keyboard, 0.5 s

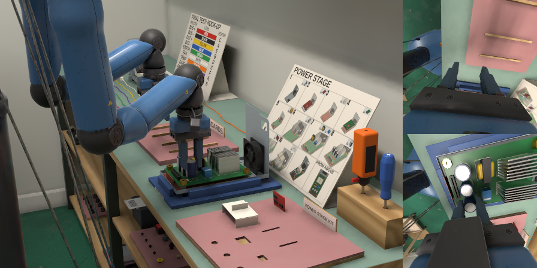R -44 613 1529, 0 100 0, 94 0 35, 28. L -148 568 1781, 0 100 0, 93 0 36, 50. Base. Camera 704, -1 33 94, 100 3 0

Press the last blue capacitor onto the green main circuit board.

R> f8 x12
